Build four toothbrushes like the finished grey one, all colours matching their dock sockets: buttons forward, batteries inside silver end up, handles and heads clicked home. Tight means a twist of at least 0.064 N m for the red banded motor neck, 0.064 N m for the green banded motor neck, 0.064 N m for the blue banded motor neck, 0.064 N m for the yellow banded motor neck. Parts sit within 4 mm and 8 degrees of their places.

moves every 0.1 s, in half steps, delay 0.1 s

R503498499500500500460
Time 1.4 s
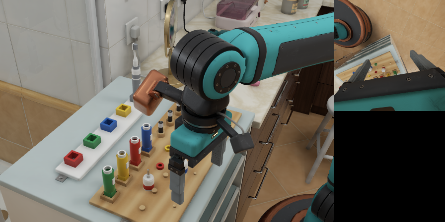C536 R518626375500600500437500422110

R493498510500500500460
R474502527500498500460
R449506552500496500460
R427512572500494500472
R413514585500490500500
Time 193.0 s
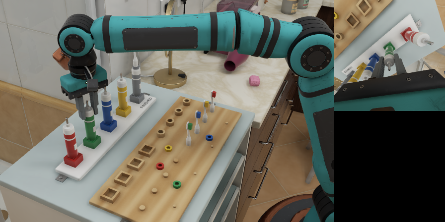C536 R451657467500600500416500446027

R503496499500634500500
R502496501500634500500
R502496501498634499500
R502496501500634500500
R502496501500632500500
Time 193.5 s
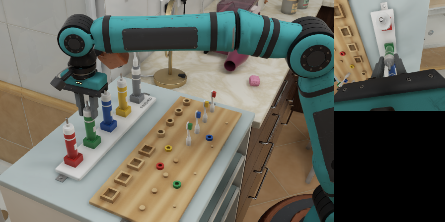C536 R451657467500600500411500545027

R502496501500620500500
R502496501500602500500
R503496499500580500500
R503496499499560502500
R503496499499538502500
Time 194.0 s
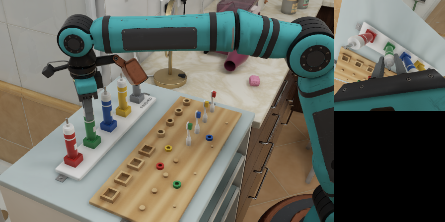C536 R451657467500600500472500596027

hold
R502496501500506500500
hold
hold
R503496499500502500513
hold
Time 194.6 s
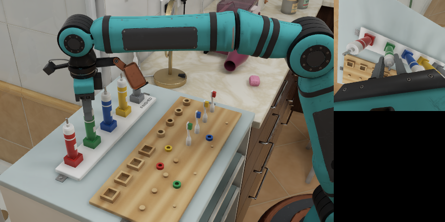C536 R451657467500600500483500599027

R503498499
hold
R504498502
hold
R504490502
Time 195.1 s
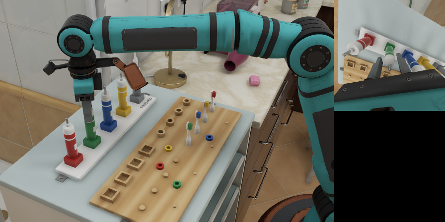C536 R451657467500600500484500599040

R503470499
R504444500500494500500
R511418497500468500500
R524406490499438502492
R549426477499414502500
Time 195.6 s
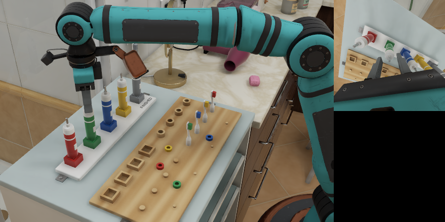C536 R452647466500600500474500596039

R574458465500402500500
R595500456502392501500
R601532453500384500500
R604554452500378500500
R601566453500376500500
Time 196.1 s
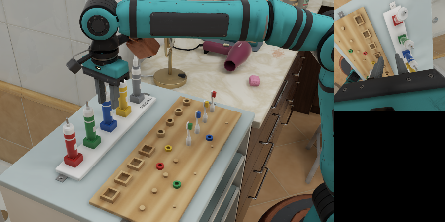C536 R469644458500600500412500548032

R596574454500376500500
R592578457500376500500
R588582459500376500500
R585584462499378502500
R578584465499384502500
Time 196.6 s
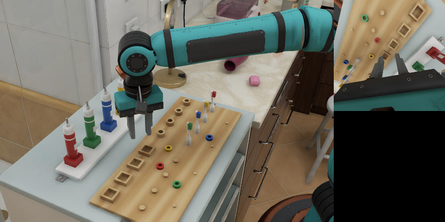C536 R489661448501600500410501455032

R566580470499396502500
R545566479500424500500
R525548488500454500500
R511526497500480500500
hold
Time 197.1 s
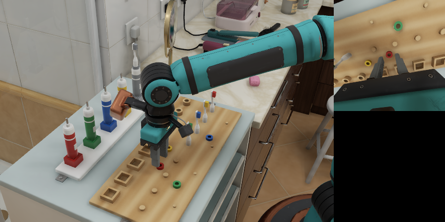C536 R500677443500600500454500411032

R503498499499500502500
R502496501
hold
R502500501
R503510499
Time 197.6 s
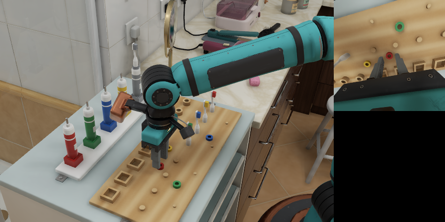C536 R500678443500600500455500411032

R503520499
R502522501
R502514501
R502506501
hold
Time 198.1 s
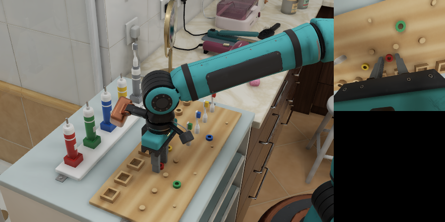C536 R500682443500600500455500411032

R503498499500500500468
hold
hold
hold
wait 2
R502474501
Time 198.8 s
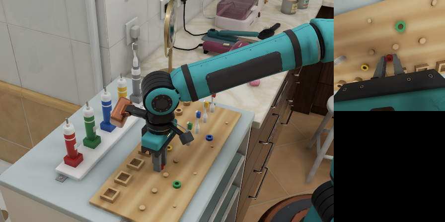C536 R500682443500600500455500411020

R497448501
R480416503
R456400506
R428398506
R409406508
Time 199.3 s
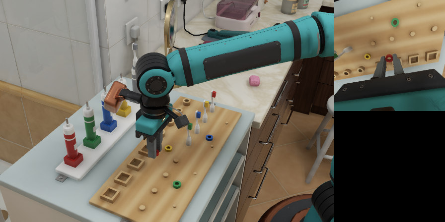C536 R495668444500600500455500411020

R397416510
R390426510
R385432510
R381438510
R378444511
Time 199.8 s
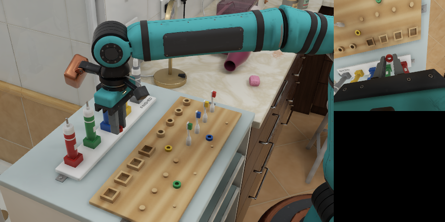C536 R471651446500600500455500411020

R378450511
R385460510
R398470508
R426488505
R455502503
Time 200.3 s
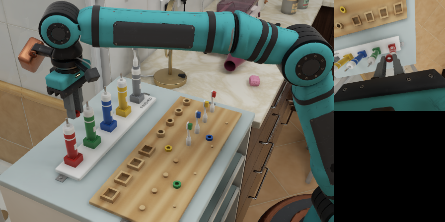C536 R446642448500600500455500411019

R483506502
hold
hold
hold
R503500499
R503504499
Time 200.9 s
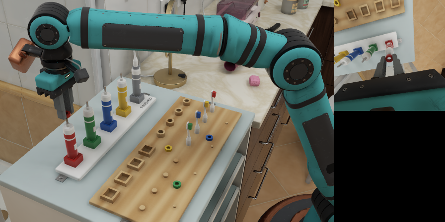C536 R442643448500600500455500411019

R503508499
R503510499
R503510499
R503510499
R502510501
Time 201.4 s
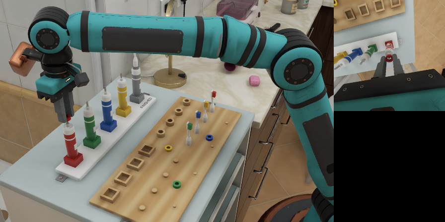C536 R442645448500600500455500411019

R502510501
R502510501
R504510500
R504510500
R504508500
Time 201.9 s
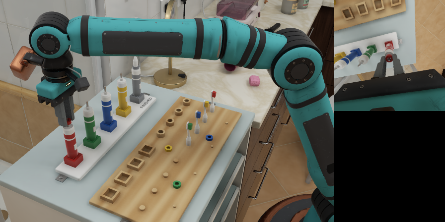C536 R442648448500600500455500411019

R503508499
R503510499
R503508499
hold
hold
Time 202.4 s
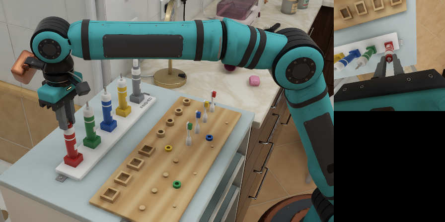C536 R442651448500600500455500411019

R502500501500500500513
hold
hold
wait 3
R504494500
R508478498
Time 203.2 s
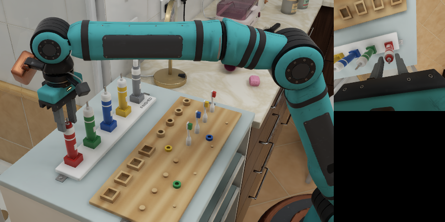C536 R441651448500600500455500411032

R518464496
R546466486
R578480479
R604502468
R617516466
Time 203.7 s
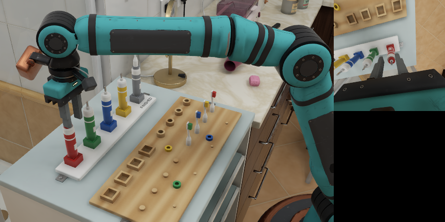C536 R448647446500600500455500411032

R620532463
R620538463
R620544463
R617546466
R617550466
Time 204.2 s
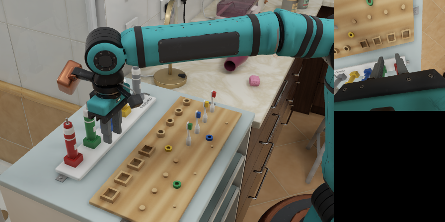C536 R473654438500600500455500411032

R614552466
R614554466
R609558466
R601560469
R588560473
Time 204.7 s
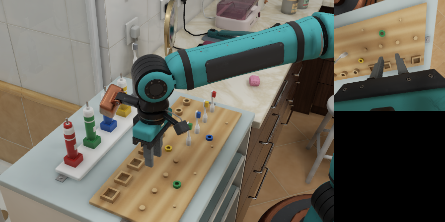C536 R498666430500600500455500411032

R562552482
R535542490
R515524497
hold
hold
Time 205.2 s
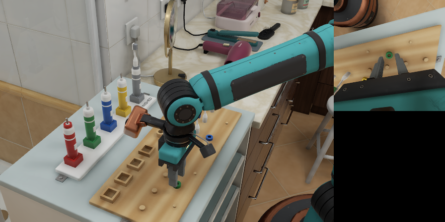C536 R511678427500600500455500411032

hold
hold
R502510501
R502520501
R502524501
R503514499
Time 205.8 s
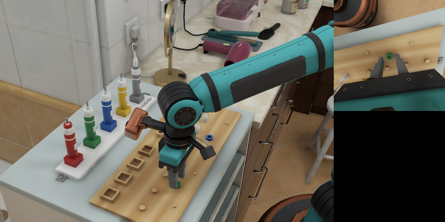C536 R511680427500600500455500411032

R503506499
hold
hold
R502496501500500500468
hold
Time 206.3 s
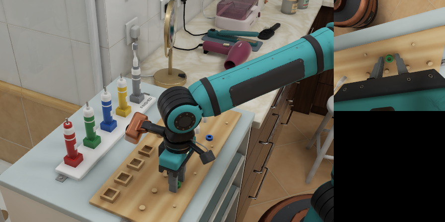C536 R511682427500600500455500411032

hold
hold
R503498499
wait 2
R494478506
R483458514
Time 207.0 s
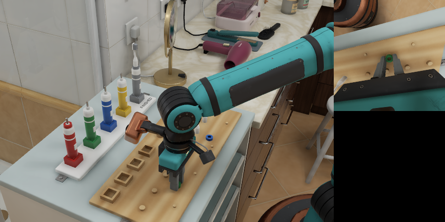C536 R511682427500600500455500411019

R459436530
R439428544
R419424556
R415426561
R411428563
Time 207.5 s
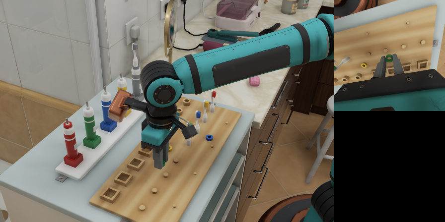C536 R499668435500600499455500411019

R410430565
R408432564
R407434566
R407438566
R406440567
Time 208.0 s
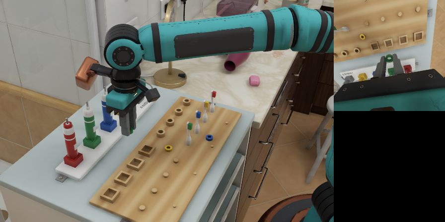C536 R478653448501600500455500411019

R405442566
R405446566
R412456561
R425468555
R449490538
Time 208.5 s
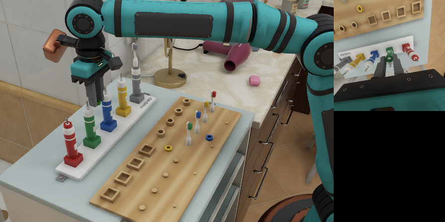C536 R457642463501600500455500411019

R471506523
R489512508
hold
hold
hold
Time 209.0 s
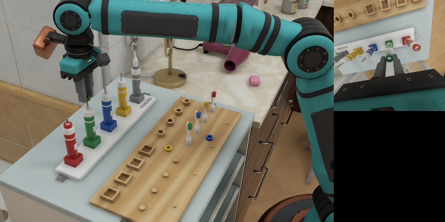C536 R451643467500600500455500411019

hold
R504498500
R504502500
R504506500
R503510499
R503510499
R503510499
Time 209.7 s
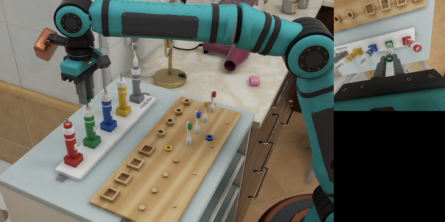C536 R451645467500600500455500411019

R504510500
R504510502
R502510501
R502510501
R503510499
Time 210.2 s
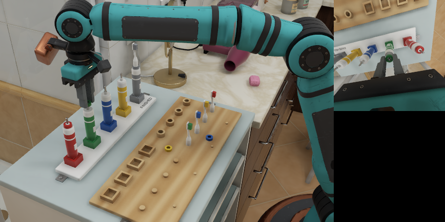C536 R451648467500600500455500411019

R504510500
R504510500
R503510499
R503508499
hold
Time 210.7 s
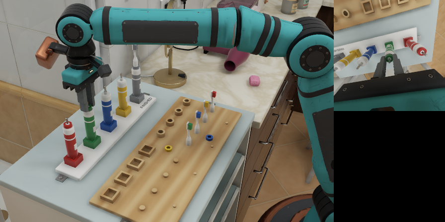C536 R451651467500600500455500411019

hold
R502498501500500500513
hold
R502498501
R504498500
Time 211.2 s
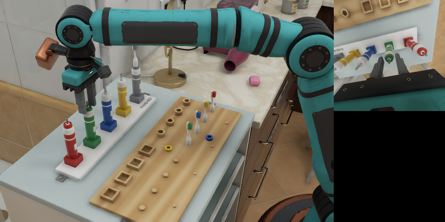C536 R451651467500600500455500411032

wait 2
R503492499
R502474501
R506454501
R522438498
R543436496
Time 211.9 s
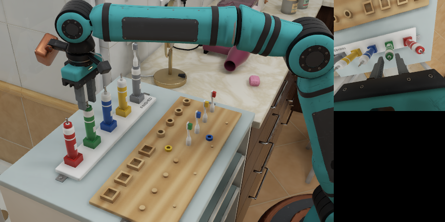C536 R451647467500600500455500411032

R575454493
R601482491
R618514489
R620532488
R616548488
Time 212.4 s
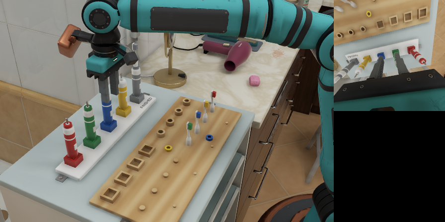C536 R470642465500600500455500411032

R610556490
R606566489
R602572492
R596582491
R586588492
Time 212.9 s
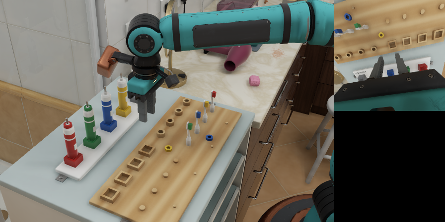C536 R493656463500600500455500411032

R570590493
R552586496
R530570498
R516552500
R507526499
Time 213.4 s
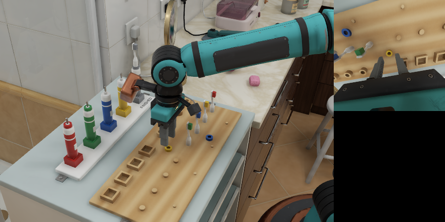C536 R505675462500600500455500411032

hold
hold
hold
R500510500
R500520500
R500524500
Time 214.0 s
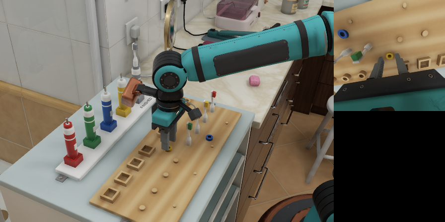C536 R506678462500600500455500411032

R503516499
hold
hold
R502498501
R502498501499500502468
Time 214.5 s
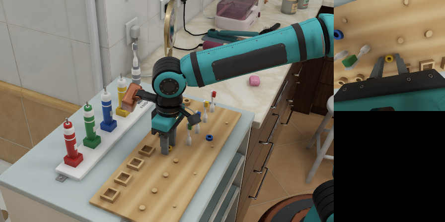C536 R506682461500600500455500411032

hold
hold
hold
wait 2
R503472499
R502446501
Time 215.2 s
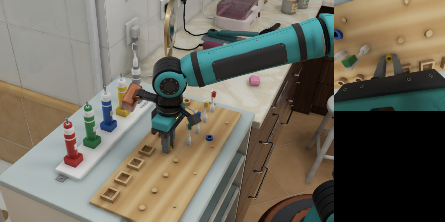C536 R505682461500600500455499411019

R494410511
R484392525
R466386545
R451394565
R439408578
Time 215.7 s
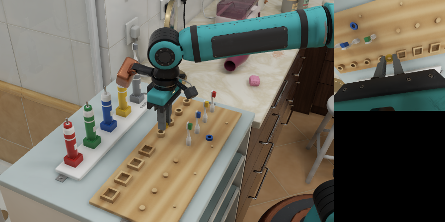C536 R502662466499600499455499411019

R432420588
R429430593
R427438597
R423446599
R423454599
